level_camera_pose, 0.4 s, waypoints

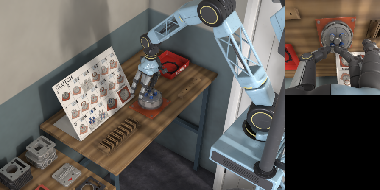R 49 1372 1698, -1 100 0, -68 -1 -73, 7, tips 0 -16 175, 30 99 175, 0 14 177, -30 96 175. Base. Camera 1486, 1 65 76, 100 -1 0
R512843674499600500432499427007t500500500i500500500m500500500r500500500 B500500500

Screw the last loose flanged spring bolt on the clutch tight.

R513843674500600500400500498000t500508496i500496501m500486494r500499500
